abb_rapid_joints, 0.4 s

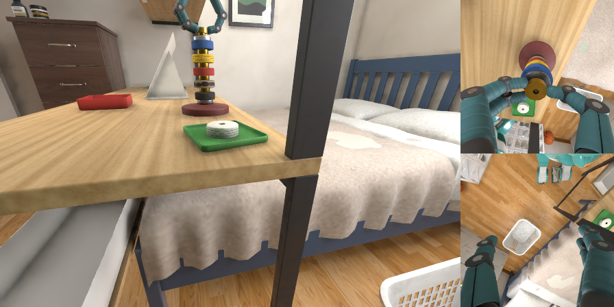R joints 156 73 -67 106 138 -115 -8, 335 -161 363, 0 0 -100, 0 100 0, 126, tips 0 -75 146, 12 74 147, -12 74 147. L joints 131 76 -87 54 -77 104 -20, 604 434 203, -1 0 -100, 88 -47 -1, 24, tips 0 21 129, 12 -21 130, -12 -21 129. Torso joints 351. Base. Head 34 23. Camera 168 52 108, 76 52 -39, 56 -83 0
T_ROB_R: MoveAbsJ [155.8,73.1,-67.3,106.2,138.0,-115.3,-7.9], vmax, fine, tool0;
T_ROB_R: g_MoveTo 126.1;
T_ROB_R: Set_thumb [0.0,-74.9,145.6];
T_ROB_R: Set_index [11.5,73.6,146.7];
T_ROB_R: Set_middle [-11.5,73.6,146.7];
T_ROB_L: MoveAbsJ [131.4,76.0,-87.1,54.5,-77.2,104.3,-20.5], vmax, fine, tool0;
T_ROB_L: g_MoveTo 24.4;
T_ROB_L: Set_thumb [0.0,20.8,128.7];
T_ROB_L: Set_index [11.5,-20.6,129.7];
T_ROB_L: Set_middle [-11.5,-20.8,129.4];
Set_torso [350.6];
Set_base [0.0,0.0,0.0];
Set_head [34.0,22.8];

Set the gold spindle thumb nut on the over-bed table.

T_ROB_R: MoveAbsJ [156.0,73.0,-67.2,106.0,138.1,-115.5,-7.7], vmax, fine, tool0;
T_ROB_L: MoveAbsJ [133.5,76.2,-90.7,54.6,-75.5,103.3,28.3], vmax, fine, tool0;
T_ROB_L: g_MoveTo 8.8;
T_ROB_L: Set_thumb [0.0,12.8,124.8];
T_ROB_L: Set_index [11.5,-13.4,126.9];
T_ROB_L: Set_middle [-11.5,-14.8,126.5];
Set_torso [349.3];
Set_head [33.9,22.8];
